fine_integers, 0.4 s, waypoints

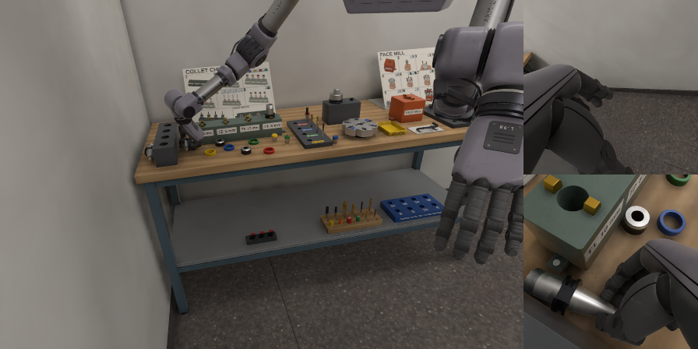R 214 -697 848, 15 -52 -84, -72 53 -46, 13, tips 14 31 124, 22 59 125, 5 58 125, -11 40 59, -27 38 55. L 569 255 1086, 0 0 -100, -100 0 0, 96, tips 15 12 123, 26 -105 124, 5 -106 125, -16 -106 122, -40 -102 103. Base. Camera 985 237 1357, -70 -51 -49, -57 82 -5
21428,-69737,84813,12181,-26686,8578,1279,1433,3094,12416,2155,5946,12488,500,5801,12486,-1149,4047,5883,-2719,3783,5454,56899,25497,108551,-22206,22220,-2,9600,1502,1199,12308,2592,-10544,12443,500,-10621,12530,-1612,-10634,12168,-3973,-10203,10318,0,0,0

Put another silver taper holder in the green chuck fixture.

23464,-67315,84827,12182,-26679,8582,0,1868,6379,10935,2063,4430,11811,500,4262,11663,-1148,4148,5665,-2738,3963,5129,56880,25491,108544,-22205,22226,1,9600,1500,1199,12308,2592,-10544,12443,500,-10621,12530,-1612,-10634,12168,-3972,-10203,10318,-5,-5,-2
